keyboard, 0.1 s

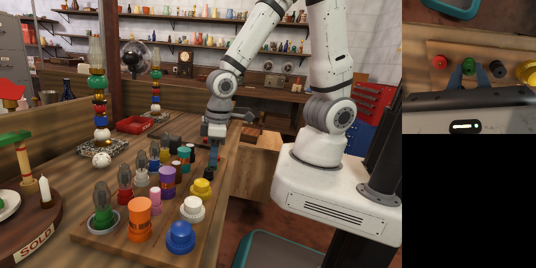R 61 285 559, 1 100 0, -5 0 -100, 25. Camera 340, 3 35 94, 100 -9 0

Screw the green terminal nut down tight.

> e11 x25
